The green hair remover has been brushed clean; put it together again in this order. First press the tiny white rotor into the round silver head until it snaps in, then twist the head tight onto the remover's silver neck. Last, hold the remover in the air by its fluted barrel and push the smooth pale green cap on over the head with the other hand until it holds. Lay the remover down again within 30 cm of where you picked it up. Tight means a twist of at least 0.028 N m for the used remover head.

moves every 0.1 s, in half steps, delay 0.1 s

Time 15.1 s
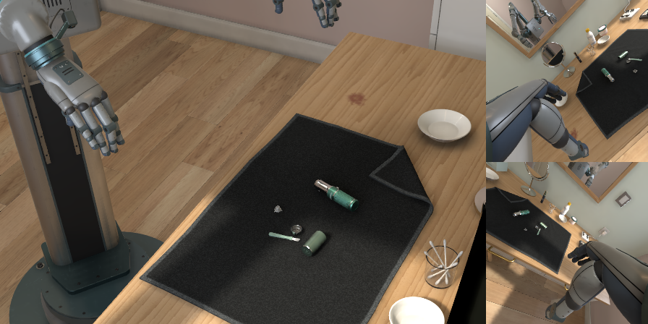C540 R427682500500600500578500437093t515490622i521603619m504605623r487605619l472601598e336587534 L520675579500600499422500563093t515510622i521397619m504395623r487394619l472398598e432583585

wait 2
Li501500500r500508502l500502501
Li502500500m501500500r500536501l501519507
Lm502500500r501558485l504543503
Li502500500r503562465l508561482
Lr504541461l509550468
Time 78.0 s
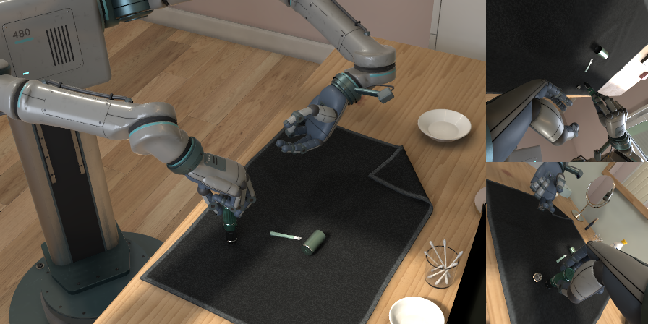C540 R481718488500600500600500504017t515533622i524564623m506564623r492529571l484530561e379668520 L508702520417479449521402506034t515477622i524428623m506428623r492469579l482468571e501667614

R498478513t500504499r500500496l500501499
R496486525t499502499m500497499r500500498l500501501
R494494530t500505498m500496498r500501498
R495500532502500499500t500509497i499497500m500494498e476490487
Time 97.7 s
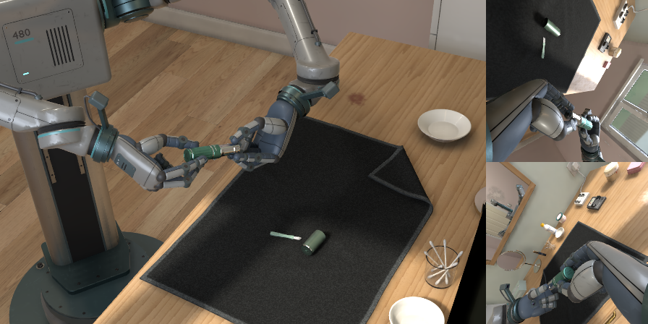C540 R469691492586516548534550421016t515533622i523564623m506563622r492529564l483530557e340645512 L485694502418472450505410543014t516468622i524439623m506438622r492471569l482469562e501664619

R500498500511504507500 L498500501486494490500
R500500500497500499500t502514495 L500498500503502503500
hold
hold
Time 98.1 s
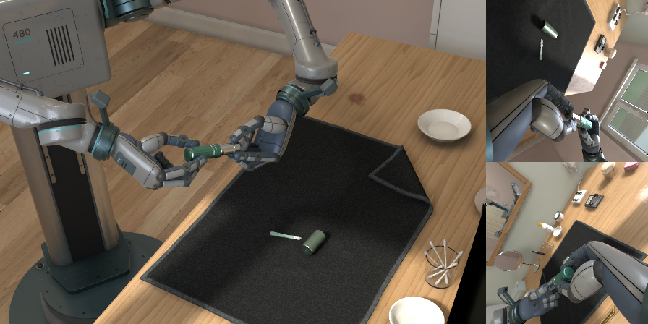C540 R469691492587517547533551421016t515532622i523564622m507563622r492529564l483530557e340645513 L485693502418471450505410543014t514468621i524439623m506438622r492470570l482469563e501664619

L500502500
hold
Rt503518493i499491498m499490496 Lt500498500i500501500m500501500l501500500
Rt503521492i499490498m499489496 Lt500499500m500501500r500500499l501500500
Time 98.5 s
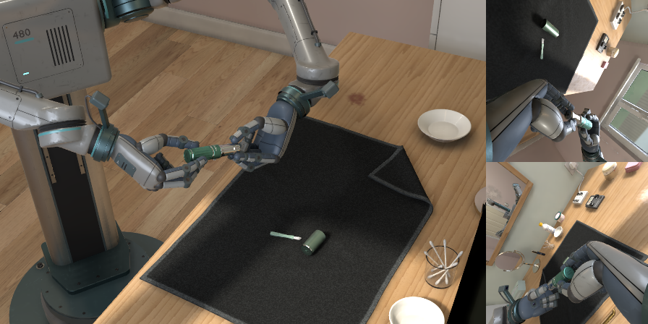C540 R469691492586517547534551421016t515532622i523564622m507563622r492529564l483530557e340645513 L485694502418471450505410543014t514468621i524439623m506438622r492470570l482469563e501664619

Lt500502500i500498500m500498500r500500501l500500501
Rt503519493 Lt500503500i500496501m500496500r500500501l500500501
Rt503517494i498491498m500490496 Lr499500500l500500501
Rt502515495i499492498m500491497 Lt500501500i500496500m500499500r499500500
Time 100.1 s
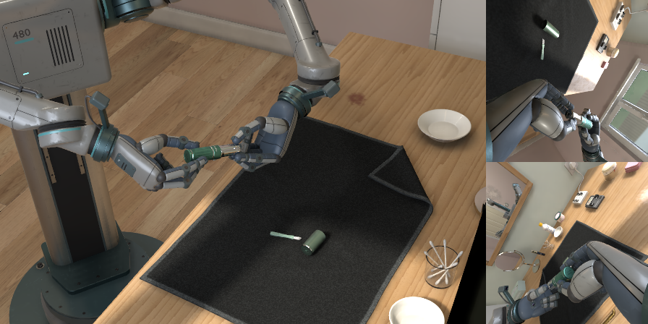C540 R469691492587516547534551421015t515533622i524564623m505563622r492529564l483530557e340645513 L486694502418471450505410543014t515466621i523437623m506437622r492470575l483469567e501664619

Rt501514495i499493498 Lt500494498i500505499m500504499r500501496l501501496
Rm500493497 Lr500501496
Lr500501496l501501496
Li499504499r500501496l501500497
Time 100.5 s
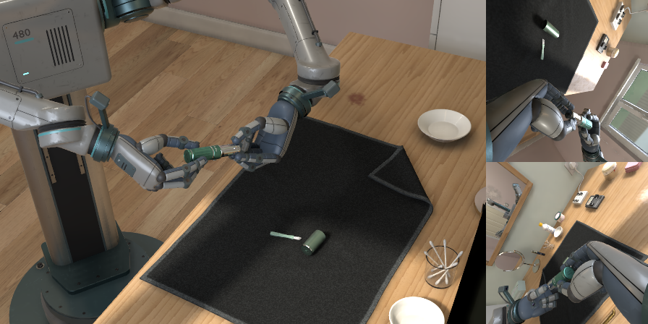C540 R469691492587516547534551421016t515533622i524564622m505563622r492529564l483530557e340645513 L486694502418471450505410543014t515466621i524438623m506437622r492471571l483470562e501664619

R500498500505502502500t501516494i499492498m500492497
R500498500511504507500t501517494m500491497 Lr500501496l500499498
R500500500517506511500
R498500501517506511500
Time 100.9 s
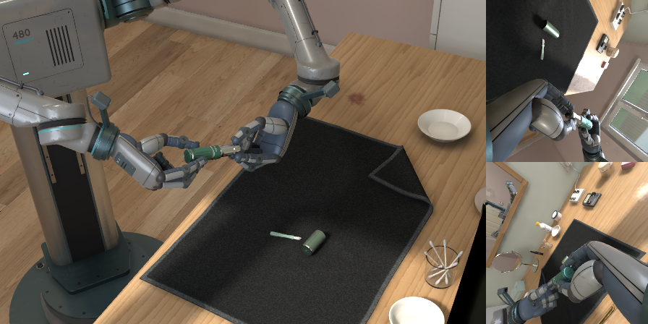C540 R469691492587517546529558424015t514533622i524564622m505563623r492529564l483530557e342641515 L486694502418471450505410543014t515467621i524438623m506438622r492472567l483469559e501664619

R500500500513504508500t502516494 Lr500500498l501500499
R500498500508504505500
R500500500508504505500t503514495i498493499
R501500502508502504500
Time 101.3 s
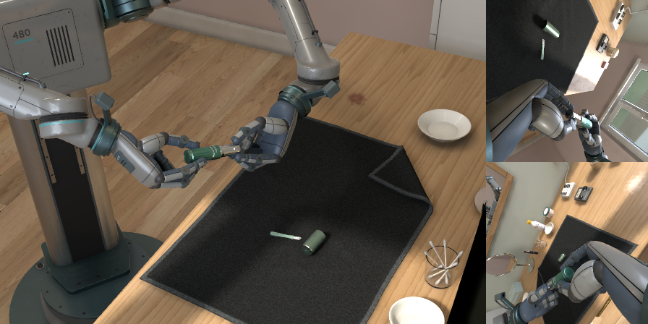C540 R469691492588518545524565428015t514533622i524564622m505563623r492529564l483530557e344639517 L485694502418471450505410543014t516467621i524438623m506438622r492472566l483469558e501664619

R500500500506502504500m500492496 Lr499499498
R500500500508504505500t502512496i499494498m500493497
R500498500514504510500t502510497i499495499m501494498
R500498500519506512500t502509497 L500500500
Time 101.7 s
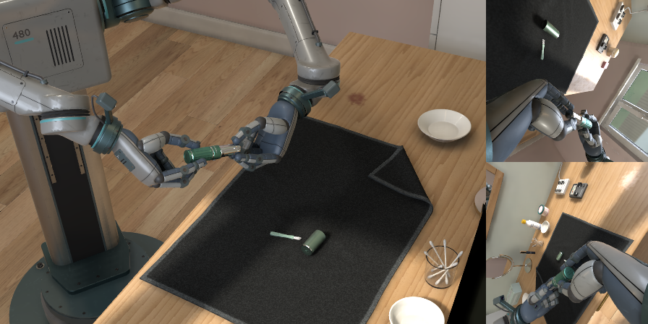C540 R469691492588518544519572433016t514533622i523564623m506564623r492529564l483530557e346636519 L486694502418471450505410543014t516467621i524438623m506438622r492471565l483469557e501664619

R501498502519508512500t503511497i499495499m500493498
R501500502520508514500t503510497
R500500500522506513500t503509497i500496499m499494498
R500500500519506512500t503509497i500497499
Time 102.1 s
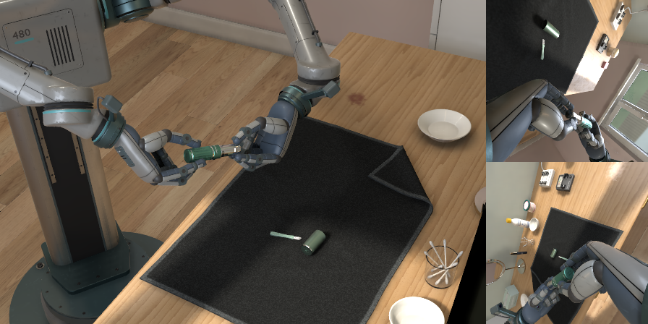C540 R469691492588520542508583444016t513532622i524564623m506564623r492529564l483530557e350633522 L486694502418471450505410543014t517467621i524438623m506438622r492471565l483469557e501664619

R500500500513506508500t503508497 Lt497494498m500501500l500500501
R500500500499500498500
hold
R499500498497498499500t504509498
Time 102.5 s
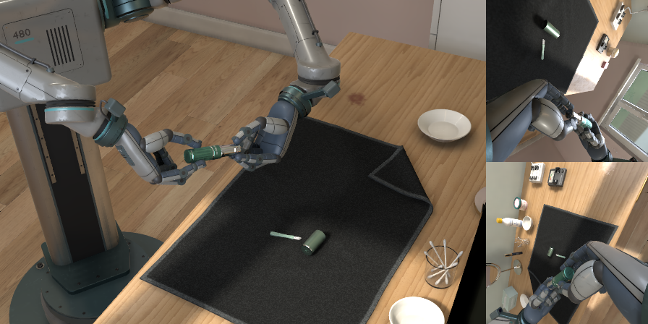C540 R469691492589520542506584447016t514532622i524564622m506564623r492529564l483530557e351633523 L486694502418471450505410543014t517467621i524438623m506438622r492471565l483469558e501664619

hold
Lt496494498m500502499
Rt504510497i499496499m500493497 Lt496495498
Rt504514495i498494499m500491497 Lt499498500i500502500m500501500r500500499
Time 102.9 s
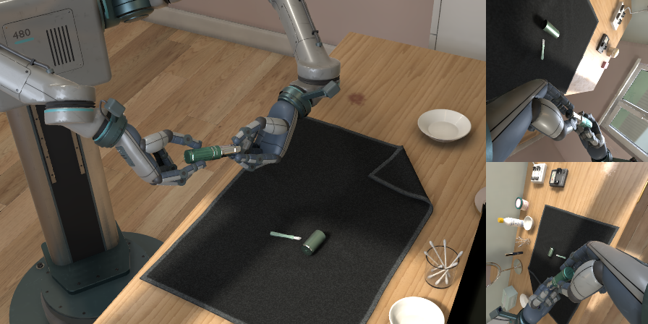C540 R469691492588521542506584447016t515532622i524564622m506564623r492529564l483530557e351633523 L486694502418471450505410543014t515466621i524437623m506438622r492471565l483469558e501664619

Lt502501500i500499500m500499500r500500501l501500500
Rt503515495i499493499m500491497 Lt502503500i500497500m500496500r499500500l499500500
Rt501514495m500492497 Lt501504500i500496500m500495500r500500499l499500500
Rt500512496i499493498m500493497 Li500497500r500500499l500500501
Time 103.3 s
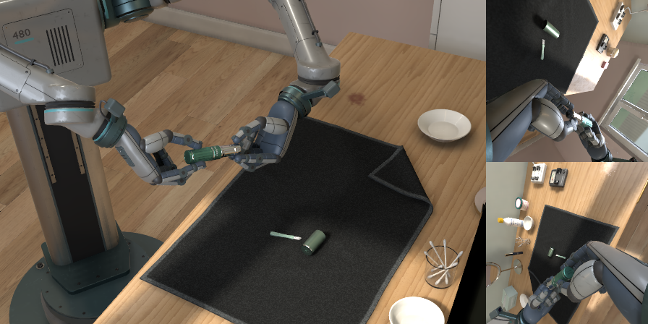C540 R469691492588521542506584447016t517533622i524565623m506563623r492529564l483530557e351633523 L486694502418471450505410543019t517469622i524435623m506435622r491471566l482469557e501664619

Rt499510497i499495499m500494498 Lt499503500r500500503l501500504
Rt500509497m500495498 Lt499502500m500499500l501499505
Rt500508497i499496499 Lt499504500i500497499m500497500r500498509l500499506
Rm500496498 L512504509t499505501i500495500m500495501
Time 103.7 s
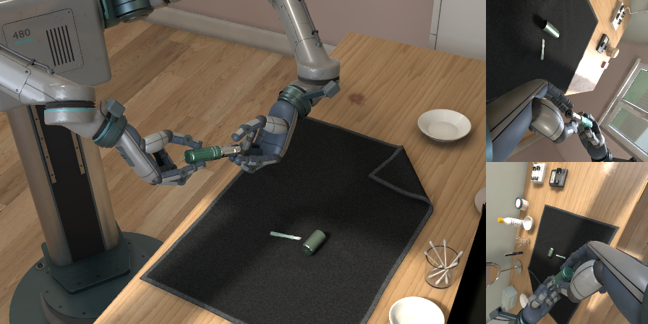C540 R469691492588521542506584447016t516532622i524564623m506563623r492529564l483530557e351633523 L486694502418471450505410543025t516472622i524433623m506432622r492471570l482469562e501664619

Rt500508498i499497499 L528510518t499505500r500498506l500500506
Rt500509497i500496499m500495498 L538514518502504493500r499499504l500499507
Rt500514495i499493498m500493497 L540516511504508482500r499499503
R498502501503504497500t500516494i499492498m500492497 L531514497503510473500l500499502
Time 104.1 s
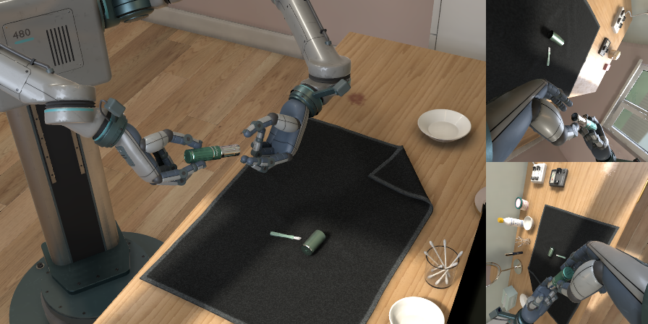C540 R469691492588521542506584447016t515532622i524564623m506563623r492529564l483530557e351633523 L493697505415477452500409542034t515477622i524428623m506428623r491469577l482468569e501665618

R494506500508510493500t501517494m500491497 L522510485503512467500l500499502
R494508500514514491500i499492498 L517506481504512464500
R492510501517520488500m500490496 L517506481504512464500
R491512499518522485500 L515506484505512466500
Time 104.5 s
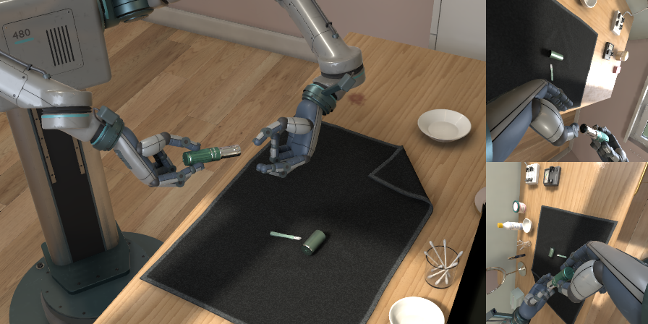C540 R468692492593511534506588454016t515533622i524564622m506563623r492529564l483530557e348634521 L497700502408501460481411541034t515477622i524428623m506428623r491468578l482468570e499660610

R492514501520524484500m500491496 L515506482505512466500
R491514499522526484500 L514506480504512464500
R492514501520524484500t501515495i499493499 L515508482504512464500
R492512501519524482500 L515508482504512464500
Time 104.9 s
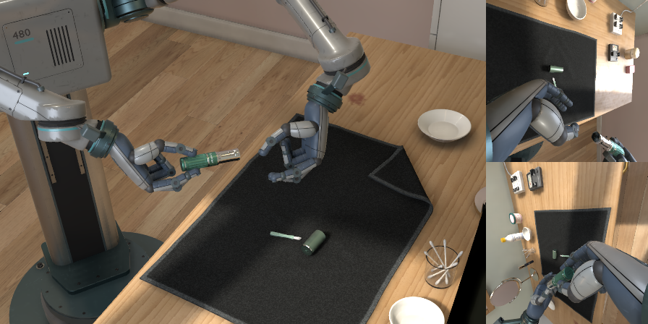C540 R466695491599496517510594466016t515533622i524564623m506563623r492529564l483530557e343637518 L500702498409526469462417541034t515477622i524428623m506428623r491468578l482468570e496656602

R492512503521524482500m500492497 L515506482504512464500
R492512501522524484500t501514495i498494498 L514506480505512466500
R492514501520524484500t501512496i498495499m500494498 L514508480505512466500
R494512502519526482500t501510497i499496499 L513508483504512464500
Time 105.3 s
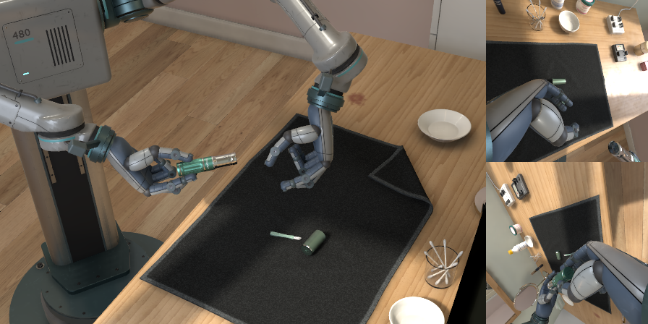C540 R465697491599484499515596477016t515533622i524564623m507563623r492529564l483530557e339642514 L503705495415547477448426542034t515477622i524428623m506428623r491468578l482468570e493653596

R494512502521526482500 L513508483504512464500
R492512503522524484500m499494498 L512508481504512464500
R494512500520524484500t500509497i499496499 L510508481505512466500e484492478
R494510500519524482500 L510506481505512466500
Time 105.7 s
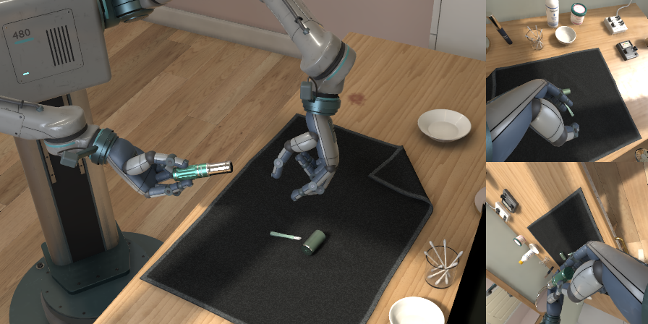C540 R463699490593473474525596489016t515532622i524564623m506563623r492529564l483530557e335655508 L507708491431571487432443547034t515477622i524428623m506428623r491468578l482468570e488650588

R494510502519524482500m500495498 L513508483504512464500
R494512502520524484500t501510497m500494498e507532491 L510508481502512465500
R494512502522524484500t501511497i499495499 L508510482503512467500
R497510503521524482500t501512496m500493498 L510510481504514464500
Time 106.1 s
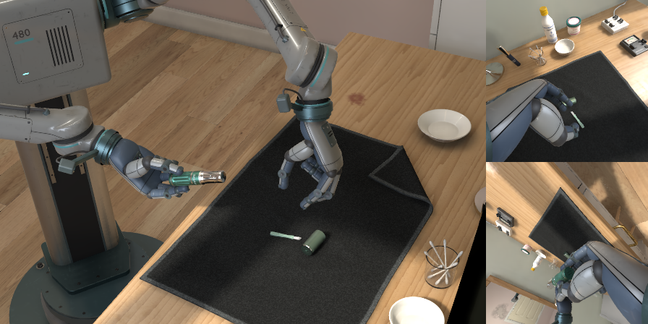C540 R462702490582468453536593499016t515532622i524564623m506563623r492529564l483530557e335663506 L510710487451587495424460552034t515477622i524428623m506428623r491468578l482468570e484647584

R497512503519524482500 L510510481504512464500
R496510501520524484500t501511497 L510510481504512464500
R496508501518522485500t500510497m500494498 L511510483504512464500
R496508501515520488500t500509497i499495499 L509512484505512466500
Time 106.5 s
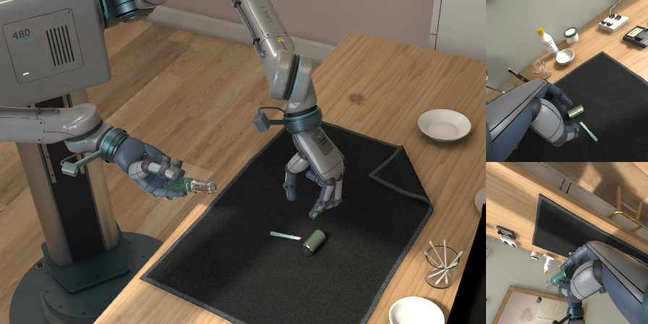C540 R460704489568467435547588504016t515533622i524565623m506563623r492529564l483530557e339669505 L513713484475597501421479558034t515477622i524428623m506428623r491468578l482468570e478644579

R498506501513516489500t500508497i499496499m500495498 L507514485504512469500
R498504501512512491500t500507498 L506528487502508476500
R498504501508510493500i500497499l501501501 L504546492501506485500
R500502500505506496500t500509497i500496499 L502550495e500518487
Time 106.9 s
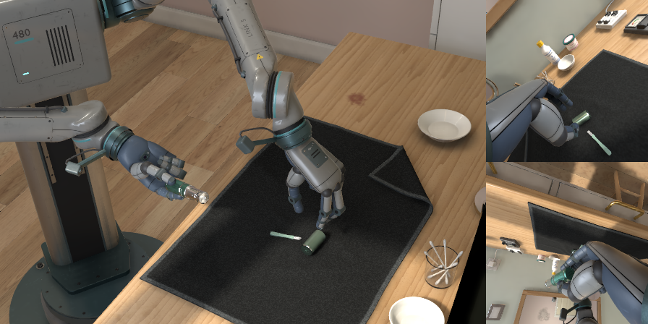C540 R459705489559468425554584507017t515532622i524564623m506563623r492529564l483531557e341672504 L515720481493600504423492563034t515477622i524428623m506428623r491468578l482468570e474644574

Rt500511496m500494497 L502542499501500497500e504516492
Rt501512496i499495499m500493497 L500524500
Rt501513496i499494499
Rt501514495i499493499m500491497 L500500500
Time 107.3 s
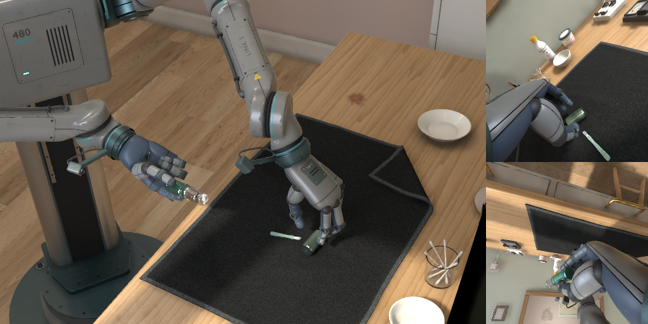C540 R459705489558469424554584507016t515533622i524564623m506563623r492529564l483531557e341672504 L516726481494600505423492563034t515477622i524428623m506428623r491468578l482468570e474647573

hold
Rm500492497
Rt501511496i499495498m500493497
Rt500509497i499496499m500494498 Lt500498501i500501500m500501500
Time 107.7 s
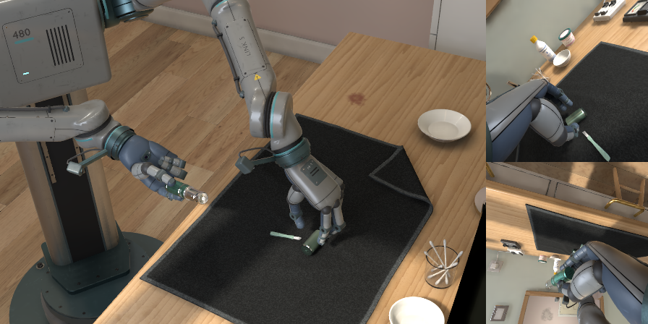C540 R459705489558469425554584507016t515533622i524564623m506563623r492529564l483531557e341672504 L516726481494600505423493563034t515477622i524428623m506428623r491468578l482468570e474647573

Rt500508498i499497499m500495498 L499508496497500499500t500496500i499504500m500503499l501500500
Rt501510497i499496499m500494498l501500500 L498520494497498497500t500498500i500501500m500501500l501500501
Rt501512496i499495499m500493497 L498526494
L499528496499498498500t500501500l500500501
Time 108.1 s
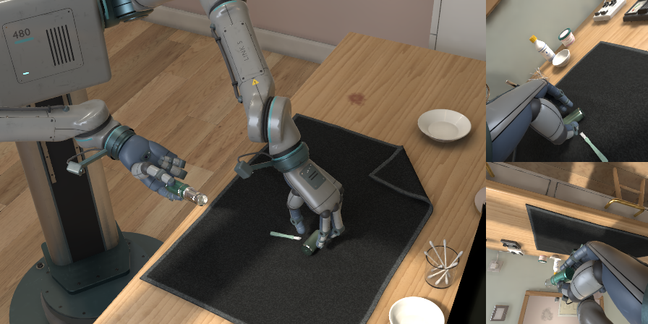C540 R459705489558469425554584507016t515532622i524564623m506563623r492529564l483531557e341672504 L515729480496600503422494563030t515475622i524430623m506430623r491468578l482468570e473648571

L500524500
Rt501511496 L500518500
L500510500
hold
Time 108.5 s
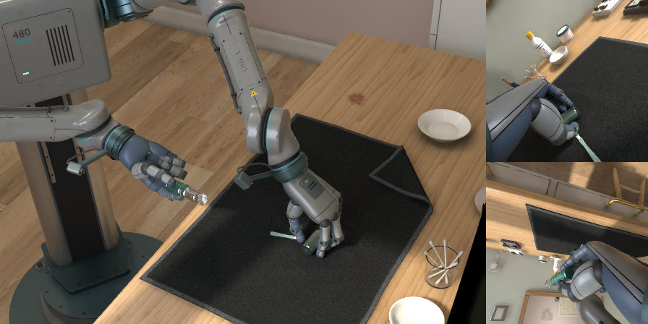C540 R459705489558469425554584507016t515533622i524564623m506563623r492529564l483531557e341672504 L515733480496600503422495562031t515475622i524429623m506429623r491468578l481468570e473649570

hold
Rt501512496i499494499 Lt500491500i500506500m500506500
Lt500490500
Lt500495500i500507500m500506500
Rt500511496 Lt500501500i500506499m500506499
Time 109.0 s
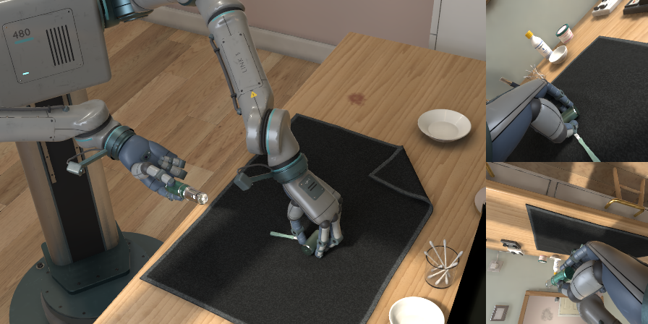C540 R459705489558469425554584507016t515533622i524564623m506563623r492529564l483531557e341672504 L515733480496600503422495562021t515469622i524434623m506434624r491468578l481468570e473649570

Rt500510497i499495499 Lt500493497i499506499m500505498l501500500
Lt502483494i498509498m500508496r501501496l501500497
Rt501509497i499496499m500494498 Lt503476491i498511497m500510495l502501496
Lm500510496r500501496
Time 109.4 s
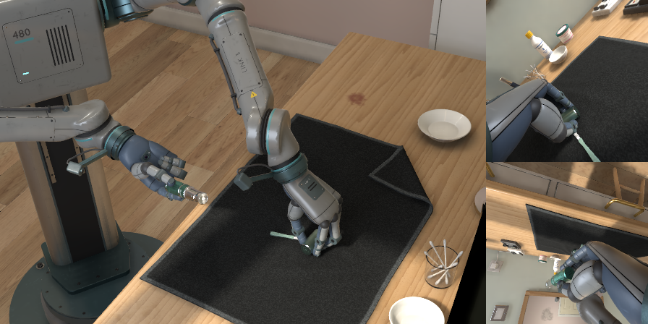C540 R459705489558469425554584507016t515532622i524564623m506563623r492529564l483531557e341672504 L515733480496600503422495562018t515470622i524437623m506437622r491469577l482468569e473649570

Lr500501496l502500496
Rt500509497 Lr500501496l502500496
Rt500510497 Lr500501496
Lr500501496l501501496
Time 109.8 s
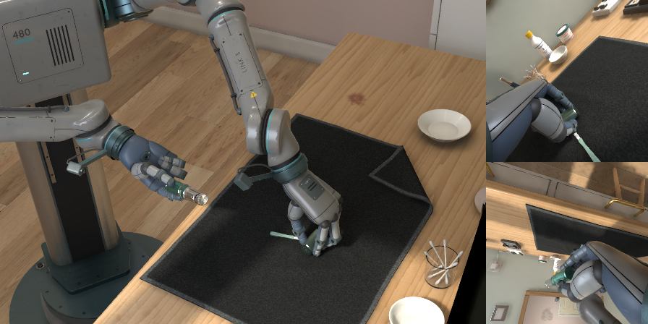C540 R459705489558469425554584507016t515532622i524564623m506563623r492529564l483531557e341672504 L515733480496600503422495562017t515469622i524437623m507437622r492470573l483469564e473649570

hold
L500492500m499510496r500501496l500501497
L500472500r500501496l500500498
L497456497499498503500
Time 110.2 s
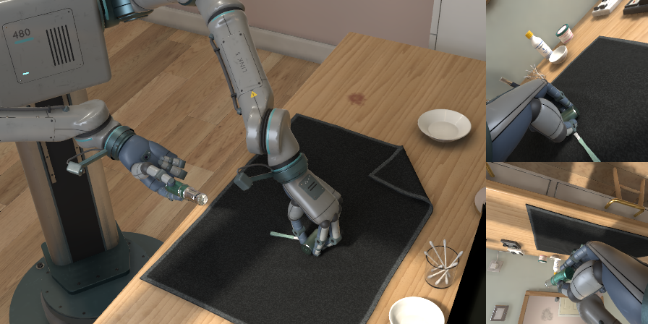C540 R459705489558469425554584507016t515533622i524564623m506564623r492529564l483531557e341672504 L515733480496600503422495562017t515469622i524437623m507437622r492471570l484470560e473649570

L489448493495490510500r500500496l500499498
L484454491494482519500
L481462488494476524500
L478472487494474525500r500500497
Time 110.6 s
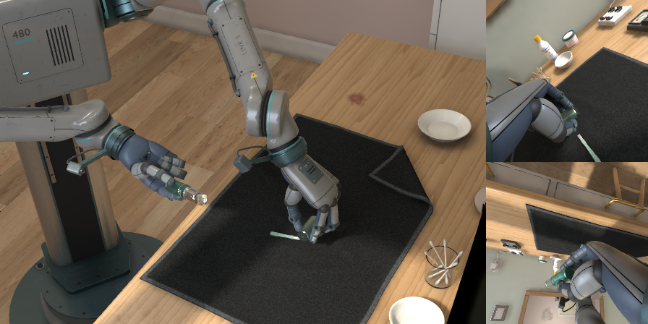C540 R459705489558469425554584507016t515533622i524564623m506564623r492529564l483531557e341672504 L513722478486599499417489555017t515469622i524437623m506437622r492471566l483469557e473646572

L478474487494474525500
L478476487492474526500
L476476485492474526500
L476476487492474524500
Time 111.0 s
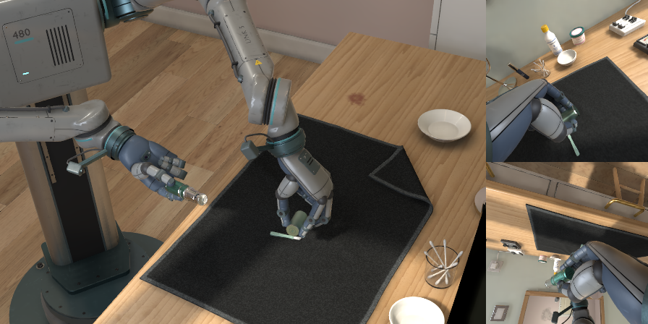C540 R459705489558469425554584507016t515533622i524564623m506564623r492529564l483531557e341672504 L507716475468594490411474538017t515469622i524437623m506437622r492471565l483469556e472647571

L476476487492474524500
L476474487494474525500
L476476487494474525500
L476476485492474526500
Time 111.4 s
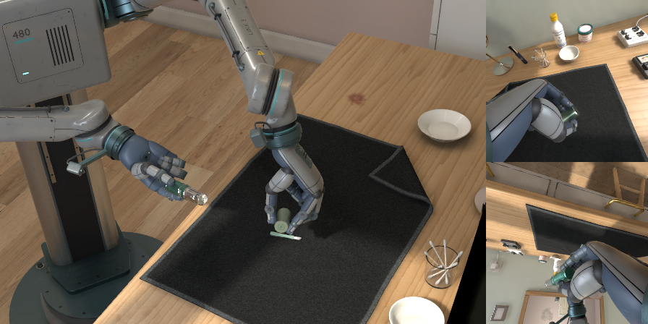C540 R459705489558469425554584507016t515533622i524564623m506564623r492529564l483531557e341672504 L501710471454586477412459522017t515469622i524437623m506437622r492471565l483469556e472647570

L476476485492474526500e506504504
L476476487492474526500e506502504
L477478489492474526500
L474476488492474526500
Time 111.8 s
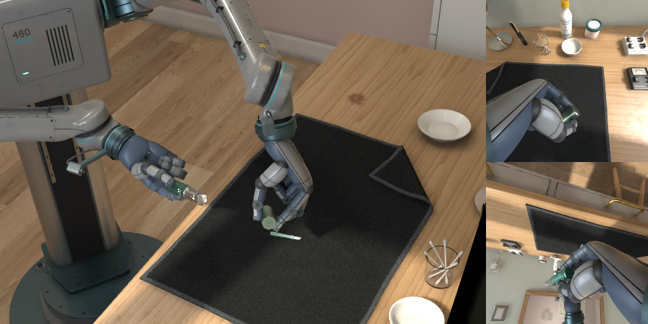C540 R459705489558469425554584507016t515533622i524564623m506564623r492529564l483531557e341672504 L496705468445576465417445509017t515469622i524437623m506437622r492471565l483469556e472647570

L474476488492476526500
L474476488492476526500
L474476488492474524500
L474476488494474524500
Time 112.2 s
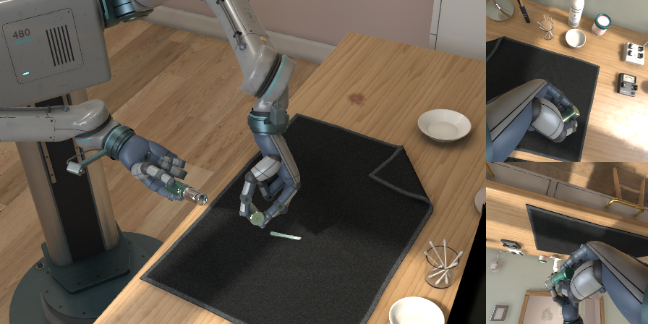C540 R459705489558469425554584507016t515533622i524564623m506564623r492529564l483531557e341672504 L490699465440562450429429498017t515469622i524437623m506437622r492471565l483469556e472646572

L474480488494478524500
L476482492493480522500
L477488500495484517500
L474496511498488511500
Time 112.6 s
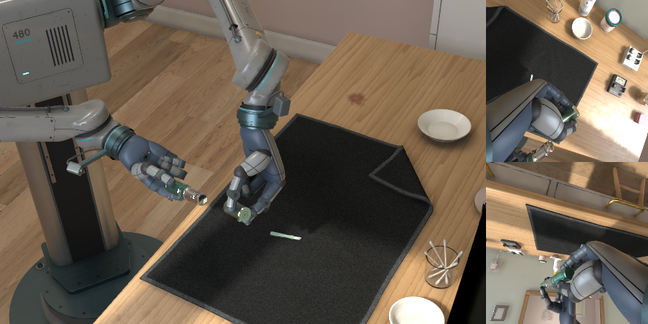C540 R459705489558469425554584507016t515533622i524564623m506564623r492529564l483531557e341672504 L484694462441548435445417490017t515469622i524437623m506437622r492471565l483469556e472642575

L476502517
L483506519
L491504512
hold
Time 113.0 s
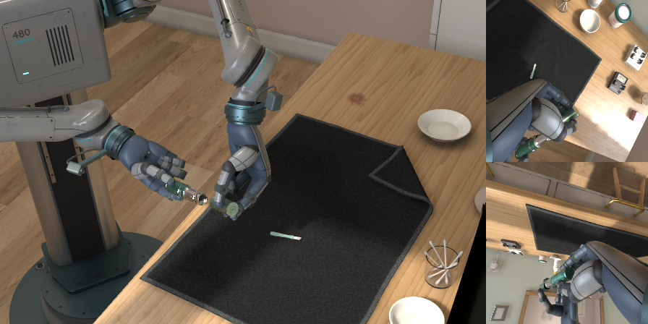C540 R459705489558469425554584507016t515533622i524564623m506564623r492529564l483531557e341672504 L480694466442545432449415488017t515469622i524437623m506437622r492471565l483469556e472638579

hold
L488502502500502500500
L476502504
L477502508
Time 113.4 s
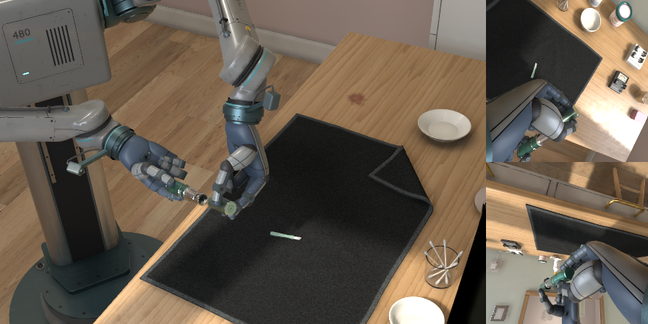C540 R459705489558469425554584507016t515533622i524564623m506564623r492529564l483531557e341672504 L478695466441545433448415488017t515469622i524437623m506437622r492471565l483469556e472637579

L483504512500502500500
hold
L499500503
hold
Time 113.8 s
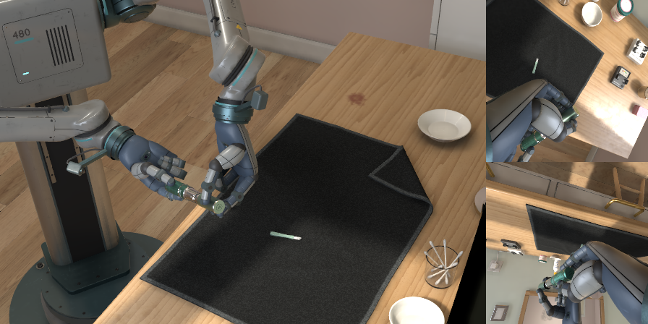C540 R459705489558469425554584507016t515533622i524564623m506564623r492529564l483531557e341672504 L475695468440545433448415489017t515469622i524437623m506437622r492471565l483469556e472635581

hold
L498500501499500498500
L499502503
L497502503497502499500
L497502503
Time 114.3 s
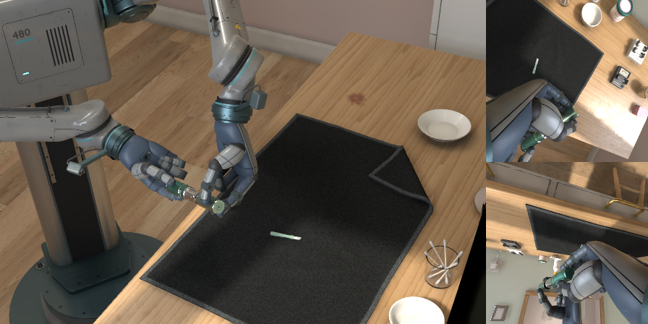C540 R459705489558469425554584507016t515533622i524564623m506564623r492529564l483531557e341672504 L475695468441545433448416489017t515469622i524437623m506437622r492471565l483469556e472635581

Rt502510497i499495499m499493497 L497502503
L496502506
L494502506
Rt501511497m500494498 L494502506
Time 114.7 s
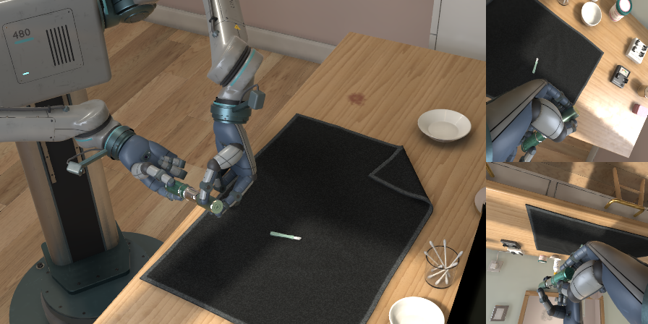C540 R459705489558469425554584507016t516532622i524564623m506563622r492529564l483531557e341672504 L474696469440545433447416490017t515469622i524437623m506437622r492471565l483469556e472634582

Rt500512496i499494499m500494498 L492502507e503498508
R500500500 L500500500e499500498
Rt500512496 Le496500495
Rm500493497
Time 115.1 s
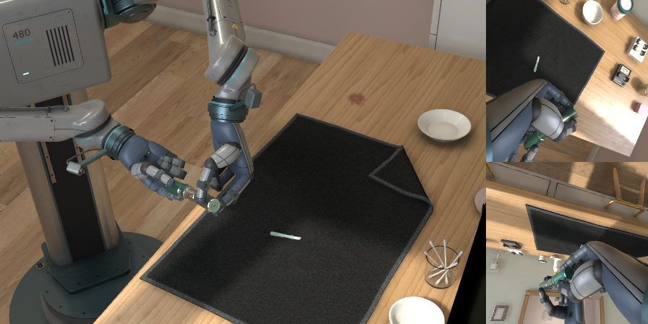C540 R459705489558469425554584507016t515533622i524564623m506563623r492529564l483531557e341672504 L474696470440545433447416491017t515469622i524437623m506437622r492471565l483469556e472634582

R500500500
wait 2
Rt500511497m500494498
Rt500510497i499495499
Rt500509497i499496499m500495498 L498502501
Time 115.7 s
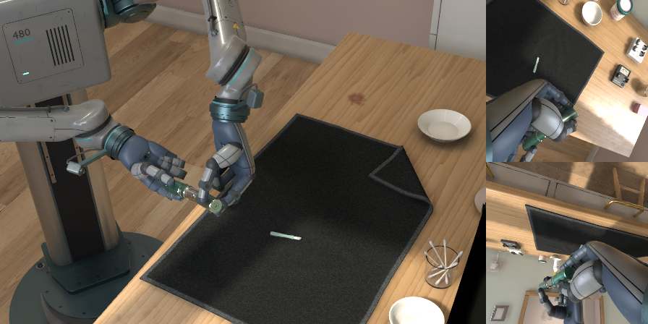C540 R459705489558469425554584507016t515533622i524564623m506563623r492529564l483531557e341672504 L474696469440545433447416490017t515469622i524437623m506437622r492471565l483469556e472634582

L497502503
Rt500508497i499497499 L496502506
Rt500507498m500495499l500500501 L496500506
Rt500508497i499496499m500495498 L496500506
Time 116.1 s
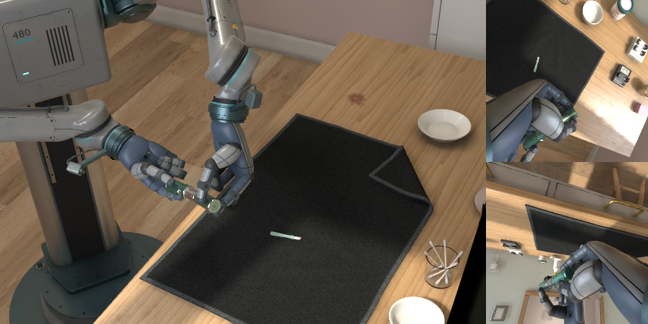C540 R459705489558469425554584507016t515532622i524565623m506563623r492529564l483531557e341672504 L473696470440545433447416490017t515469622i524437623m506437622r492471565l483469556e472633583

Rt501511497i499494499m500493498 L496502506
Rt501513496m500493497 L494504506
Rl501500500 L495502508
L493502509
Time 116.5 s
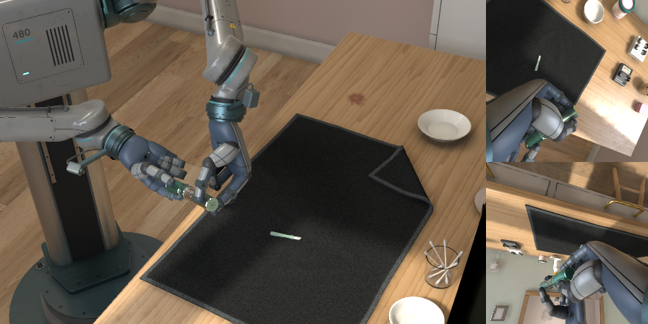C540 R459705489558469425554584507016t515533622i524565623m506563623r492529564l482531557e341672504 L472697472440545433447416490017t515469622i524437623m506437622r492471565l483469556e471632584

Rt500510497m500494498 L493502509
Rt500509497i499495499 L492502507
Rt500508497m500495498 L492504507
Ri499496499 L494504506
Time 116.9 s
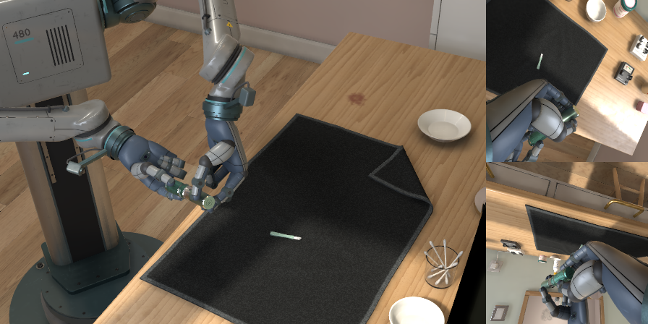C540 R459705489558469425554584507016t515533622i524565623m506563623r492529564l483531557e341672504 L470697473440545433447416490017t515469622i524437623m506437622r492471565l483469556e471631586

Rt500507498l501500501 L494502506
Rt500508498 L496502506
Rt500510497i499495499m500494498 L496502506
Rt501512496 L496502506
